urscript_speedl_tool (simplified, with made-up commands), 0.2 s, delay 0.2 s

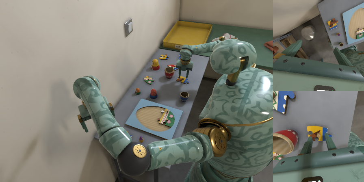R 281 891 1090, 0 100 1, 93 0 -36, 42. L -206 629 484, 0 100 1, 90 -1 43, 110. Base. Camera 939, -5 68 73, 100 8 0

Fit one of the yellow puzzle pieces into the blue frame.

right: speedl(in_tool([0.002, -0.002, 0.029, 0.00, 0.00, 0.00]), a=5)
right: rq_move(158)
left: speedl(in_tool([0.000, 0.000, 0.000, 0.00, 0.00, 0.00]), a=5)
left: rq_move(0)
set_base([0.000, 0.000, 0.00])
